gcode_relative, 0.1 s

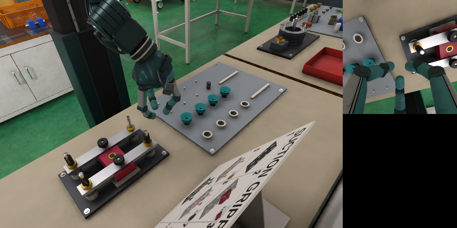R 450 -134 981, 0 0 -100, -81 -59 0, 25, tips 0 -21 153, 18 10 152, -18 10 152. Base. Camera 791 -424 1350, -53 53 -66, 74 67 -6

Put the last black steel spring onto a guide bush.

G91 G1 X-2.9 Y22.3 Z-3.7 A-0.3 B-0.2 C0.7 S24.2
